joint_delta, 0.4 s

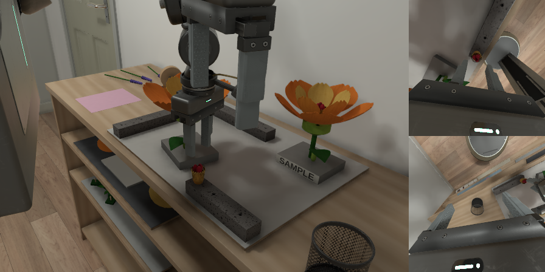R joints 142 37 -102 138 -70 42 -166, 343 -217 1243, 0 0 -100, 0 100 0, 110. L joints 114 2 -119 116 -55 11 -39, 419 44 1025, 0 1 -100, -86 -51 0, 41. Torso joints 810. Base. Camera 201 -524 1371, 33 82 -47, 93 -37 1

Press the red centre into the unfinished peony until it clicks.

R499500500499500500499500 L475494481493511471488500 B500500500
